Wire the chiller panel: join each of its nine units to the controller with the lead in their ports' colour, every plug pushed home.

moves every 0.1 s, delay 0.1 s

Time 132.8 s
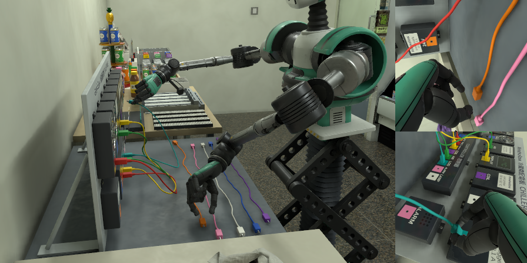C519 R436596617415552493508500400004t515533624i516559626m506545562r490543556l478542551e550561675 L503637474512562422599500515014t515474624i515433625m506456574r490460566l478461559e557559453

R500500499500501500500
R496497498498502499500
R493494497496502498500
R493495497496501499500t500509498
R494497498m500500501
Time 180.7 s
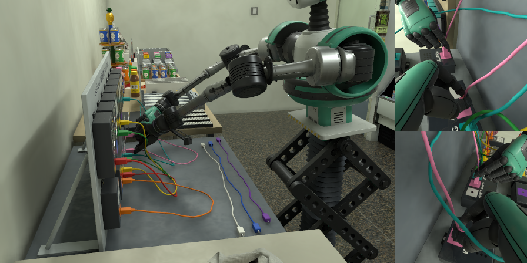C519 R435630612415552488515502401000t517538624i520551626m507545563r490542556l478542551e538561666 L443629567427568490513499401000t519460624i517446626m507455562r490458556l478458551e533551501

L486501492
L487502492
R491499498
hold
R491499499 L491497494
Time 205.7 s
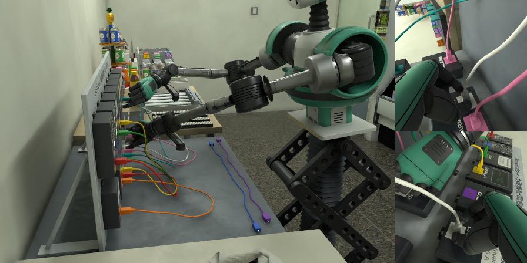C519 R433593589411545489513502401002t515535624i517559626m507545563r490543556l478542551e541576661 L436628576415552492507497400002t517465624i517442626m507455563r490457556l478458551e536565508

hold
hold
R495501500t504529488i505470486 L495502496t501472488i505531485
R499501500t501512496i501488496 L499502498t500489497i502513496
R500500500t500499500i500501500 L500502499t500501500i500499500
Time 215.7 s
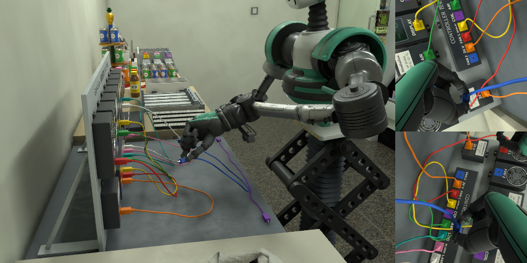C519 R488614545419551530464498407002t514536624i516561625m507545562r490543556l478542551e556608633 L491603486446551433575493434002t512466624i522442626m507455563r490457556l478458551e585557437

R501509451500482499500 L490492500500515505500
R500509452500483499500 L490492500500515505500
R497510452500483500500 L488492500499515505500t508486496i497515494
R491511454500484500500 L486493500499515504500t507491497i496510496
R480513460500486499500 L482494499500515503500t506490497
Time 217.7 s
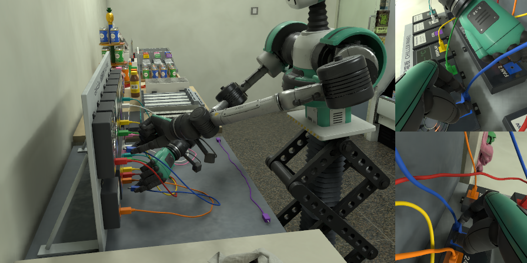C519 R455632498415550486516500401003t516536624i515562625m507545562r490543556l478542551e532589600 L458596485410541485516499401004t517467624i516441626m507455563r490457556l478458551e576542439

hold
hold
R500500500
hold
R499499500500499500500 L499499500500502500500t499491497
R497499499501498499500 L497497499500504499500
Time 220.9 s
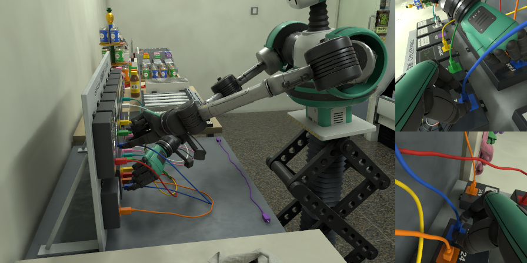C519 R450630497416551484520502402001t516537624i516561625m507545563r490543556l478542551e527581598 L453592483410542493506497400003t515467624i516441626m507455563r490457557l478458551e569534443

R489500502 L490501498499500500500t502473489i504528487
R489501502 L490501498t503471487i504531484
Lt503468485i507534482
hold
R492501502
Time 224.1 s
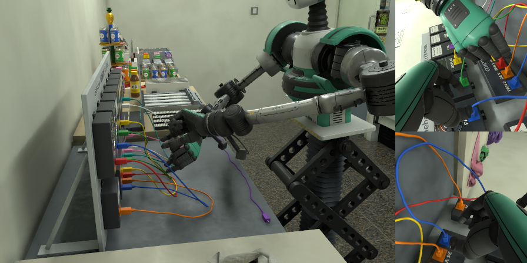C519 R478620507417554486519503402014t515526624i515567625m506543574r490540566l479539559e531591619 L479592486409540489515507401013t515473624i515433625m506457573r490460565l478461559e597545433

R513497508500502499500 L511502501501496500500
R512498513500504500500 L509504500501495500500
R512497517500505500500 L507505499501493499500
R511496520500506500500 L506504499500492499500e508513501
R511496520500507500500 L505503500500492499500
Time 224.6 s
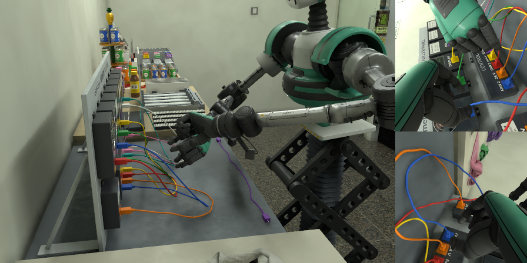C519 R485619513417555490514503401014t515526624i515567625m506543574r490540566l479539559e535594624 L484595486411542481524508403013t515473624i515433625m506457573r490460566l479461559e603551433

R509497526500510501500 L506505499501490499500
R506497536500514502500 L507506499501486499500
R503497544501518502500 L508508499501483498500
R502496546500519502500 L508508499501483498500m500499501
R501496546500519502500e514503519 L509508499501483498500
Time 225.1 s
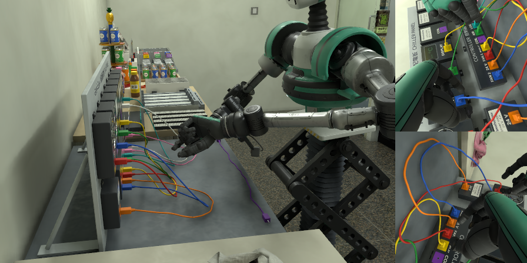C519 R489617531416553508492503400014t515526624i515567625m506543574r490540566l479539559e542598634 L488598485419545463545509411013t515473624i515433625m506457573r490460566l479461559e604557434

R501496547500520502500e512501518 L509508499501483498500
R502497547500520502500 L509509498501483498500e494522506
R504499547500519501500 L509510498501482498500e492525508
R505502547500519500500 L511511499501482497500
R508504548500520500500 L513511499501483497500
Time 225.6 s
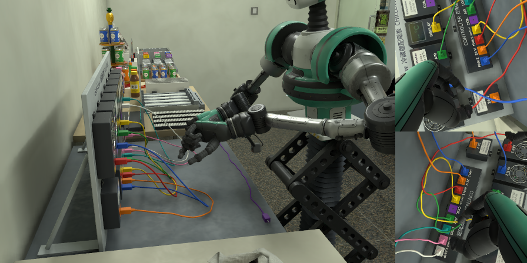C519 R490615557422551536459501409014t515526624i515567625m506543574r490540566l479539559e550599644 L493603483436548441571509430014t515473624i515433625m506456574r490460566l479461559e601566436

R511508548500520500500 L517513498501483497500
R513510548499519499500 L521514498501483498500
R515513547498519498500 L525517498501482497500
R516514548498519498500 L529519497502482497500
R517514548498519498500e516491521 L532521497502483497500
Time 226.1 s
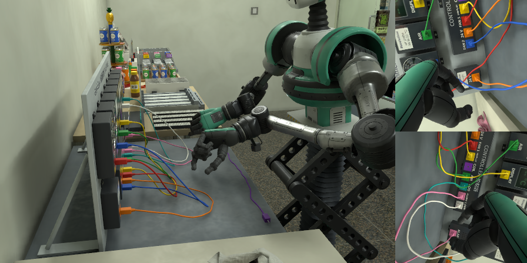C519 R497619583439553559430499428014t515526624i515567625m506543574r490540566l479539559e560599655 L504610481460553425590507456014t515473624i515433625m506456574r490460566l479461559e598577441

R517514548498519498500 L534522497502483497500
R516514548498519498500 L535522498502483497500
R515514548499519498500 L535522497502482497500
R516514548499519498500 L535523497502482497500e506513508
R516514549498519498500 L536523496503483497500e507510507
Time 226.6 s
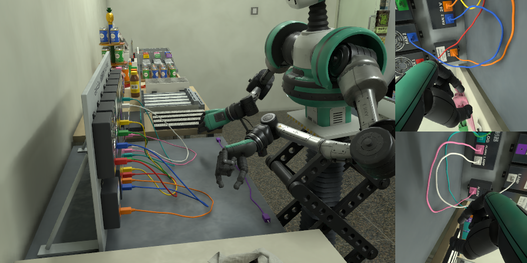C519 R507626610463558573410499456014t515526624i515567625m506543574r490540566l479539559e569592667 L523622480487558420599504487014t515473624i515433625m506456574r490460566l479461559e601585446

R517516547498518498500 L535523497502484498500e510510507
R520518542498516498500 L535524499502486498500e512510507
R521518531499512498500 L531522500501491498500e511506505
R521517518500506499500 L525519501500495499500
R516512508 L516512501
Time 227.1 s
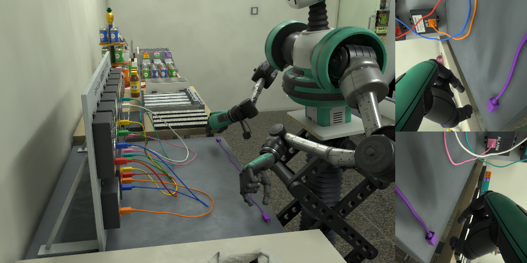C519 R518635632487561578401500483014t515526624i515567625m506543574r490540566l479539559e576582676 L542634479510561422599500512014t515473624i515433625m506456574r490460566l479461559e607590449

R507505503500501500500 L507505501
hold
R500500500
hold
hold
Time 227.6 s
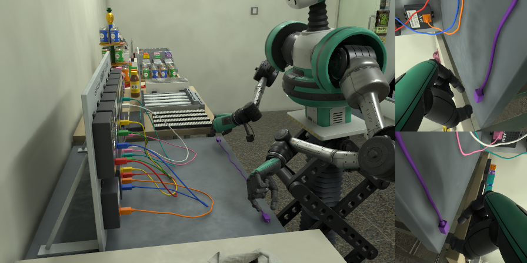C519 R522638635489561578401500485014t515526624i515567625m506543574r490540566l479539559e578581677 L546638479511561422599500514014t515473624i515433625m506456574r490460566l479461559e609590449

R500500499
R500500499
R500499499
hold
hold
hold
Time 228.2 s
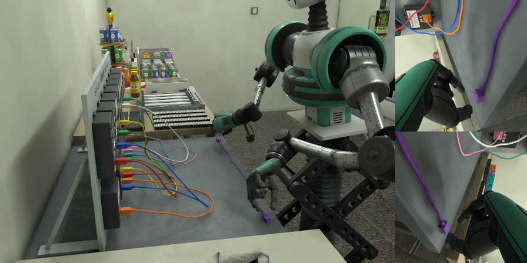C519 R522638634489561578401501485014t515526624i515567625m506543574r490540566l479539559e578581677 L546637479511561422599500514014t515473624i515433625m506456574r490460566l479461559e609590449

R501508501500499500500 L500507500501499500500
R501515502500498500500 L500515500
R500517501 L501517499
R500514500 L501515500
R500509500 L500509500
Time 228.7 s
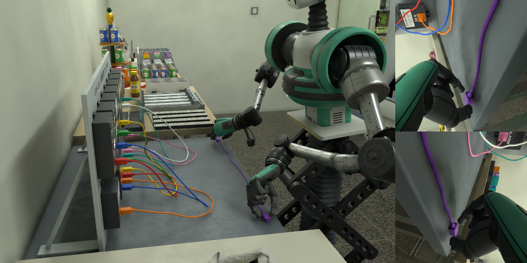C519 R522643635487561578401501484014t515526624i515567625m506543574r490540566l479539559e579582677 L546643479512562422599500515014t515473624i515433625m506456574r490460566l479461559e609591450

hold
Rt500502500i500499500 L500501500
Rt502511497i502489497m500501498r500500498l500500499
Rt502521494i503481494m500500497r500500497l501500497 Lt501498500i500502500
Rt503521493i504479493m500500497 Lt501496500i501504500
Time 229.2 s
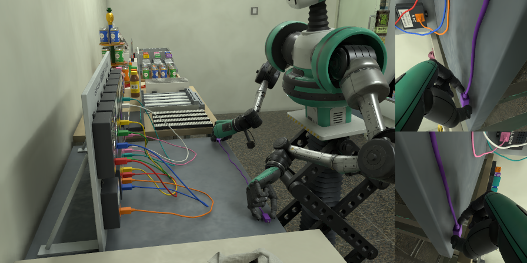C519 R522645635487561578401500484005t515532623i516562624m506543573r490540565l479539559e579583676 L546644479512562422599500515014t514473624i515433625m506456574r490460566l479461559e609592451

Rt501513496i502487496m500500497r500500497l501501497 Li501505500
Ri502486496m500500497r500500497 Lt501496500i501505500
Rt502513496m500500497l500500498 Lt501496500i501506500
Rt502514496i502485495m500500497r500500497l500500498 Li501507499
Rt502515495m500500497l500500498 Lt500496500i501508499
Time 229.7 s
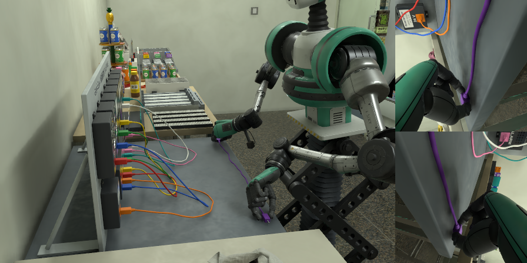C519 R522645635487561578401500484002t515535623i516560624m506543568r491540561l479540555e579583676 L546644479511562422599501515008t515468624i515435626m506456574r490460566l479461559e609592451

Lt500496500i501508499
Ri503484495m500500497r499501498l500501498 Lt500496500
Lt501497499i501507498
Lt501489496i502514495m500500497r500500498l500500498
Rt502516495m500501499r500501499l500501499 Lt502482493i504521492r500500497
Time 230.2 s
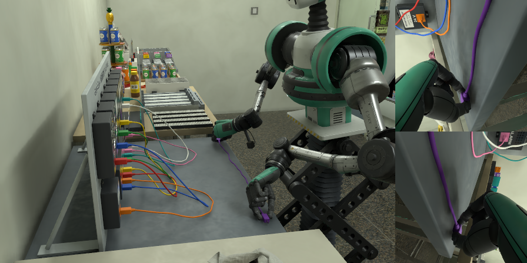C519 R522645635487561578401500484002t515535623i516560625m506544564r490541557l479541552e579583676 L546644479511562422599501515004t515466625i515438626m506456574r490460566l479461559e609592451

Lt502481493i504522492m500500497l501500497
Li504522491m500500497r500500497
Ri502484494r500502499 Lm500500497r500500497l501500498
R500501501 L501501500m500500497r500500497l500500498
Lm500500497r500500497l500500498
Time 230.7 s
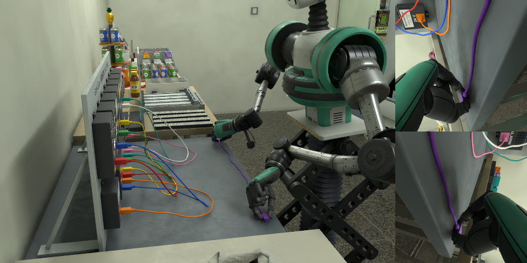C519 R522645635487561578401500484003t515535623i516560625m506544563r490542556l478542551e579583676 L546644479511562422599501515002t515464624i515439626m507456569r490460561l479461556e609592451

hold
R500500501500500500500 Lm500500497r500499497l500499498
R499499500 L499499500
R492490498500499500500 L491490500500501499500m500500497l500499498
R483480494501498500500t502510497i502490497 L480479501500503500500t502484494i503518493m500500497r499499499
R476474487503494500500t501505498i501495498m500501499 L472474508500507501500t501490497i502512496r499499499l500499499
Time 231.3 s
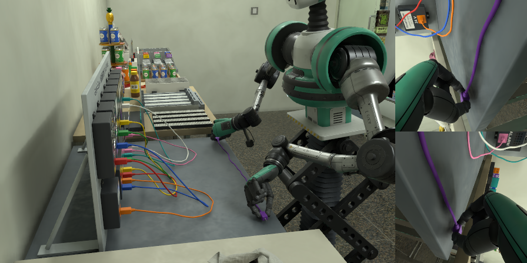C519 R520642634486561578402500483003t515535623i516560625m506544563r490543556l478542551e578583676 L544641479511562422599500514002t515465624i515440626m507456564r491459557l479459552e609592451

R474473479504490501500e485506493 L467474516500512502500t501492498i502510497m500499499l500499499
R475476474505487501500e484508491 L467476522499516502500r500499499
R477479471506485501500t501506499 L468479525499517502500t502490497i502511497
R478480470507484502500i501493498m500500501 L469481525499518503500t502487496i502513496r500499499
R478481470507484502500t501509498i501491498 L469481525499518503500t502485495i502515495e483498501
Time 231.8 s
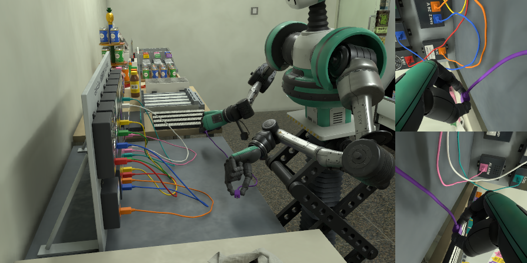C519 R506629621469554579407502463004t515534623i516561624m506545562r490543556l478542551e571586672 L526629489490561421599503489004t515466624i516440626m507455563r490458556l478458551e600593452

R478481471507484501500t501511497i501489497 L469481525499518503500t502484494i502517494e482496500
R477481471507484501500t501513496i502487496 L468482525500518503500t502482493i502518493
R478481471507484501500t502515495i503486495 L469483525500519503500t502480493i503520492
R478481472506484502500t502516494i503484494 L471484525499519502500
R478480473505484501500 L473487524499518502500
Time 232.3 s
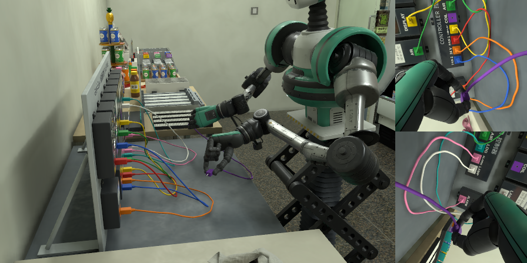C519 R493618605446543573422507438003t515535624i516560625m507545563r490543556l478542551e564590666 L508619503461558428590507457003t515465624i516440626m507455563r490457556l478458551e591592453

R479480473504483501500t502517494i502482494 L476491524499518502500
R481480475502483500500i502482493 L479495524498518502500
R482481478500483500500 L482499524498518502500
R483481480499483500500 L485503524498518501500
R484481482498483499500 L487505523498519501500
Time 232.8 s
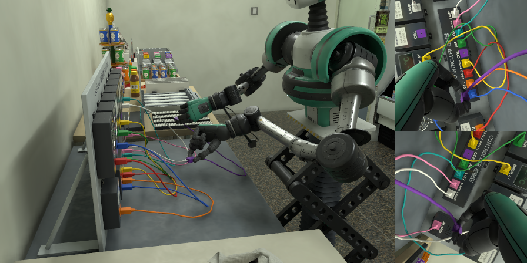C519 R481608591426539555444510418003t515535624i516560625m507545563r490543556l478542551e556588664 L495616516438554442571507430003t515465624i516440626m507455563r490457556l478458551e585591454

R485481483497483498500 L488507523498519501500e492493497
R486481484496483498500 L488508523498518501500e490493498
R486482485496483499500 L486508522498518501500
R484483485496483499500 L482509521498518501500
R481486484496483499500 L472512519498517500500
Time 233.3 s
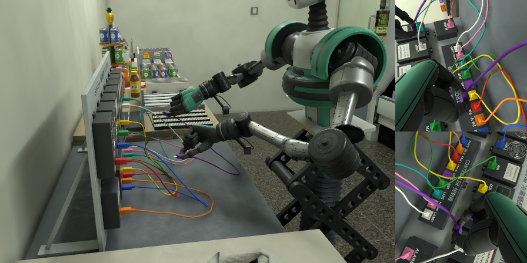C519 R473599581414543528472507404003t515535624i516560625m507545563r490543556l478542551e552580668 L487619530421550464544504410003t515465624i516440626m507455563r490457556l478458551e580588454

R477488483497483499500 L462514516498515500500
R470493482497483500500 L454515510498512499500
R465498482497484501500 L452516505499510499500
R462502482498485502500 L452515501500507499500
R463505483498487503500 L456515500500506499500
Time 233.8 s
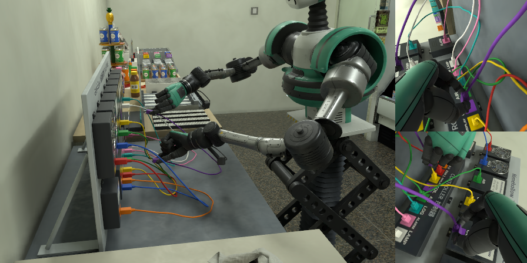C519 R457595570410544499501502400003t515535624i516560625m507545563r490543556l478542551e545574666 L465627537415549481522500402003t515465624i516440626m507455563r490457556l478458551e566585459

R469505487498489503500 L464512500500505499500
R477505491499492502500 L473509500500503499500
R488502495 L486504500
R497501498t501515495i502486495 Lt502483494i503518493
Rt500509497i501491497 Lt501489497i502513496r500499500
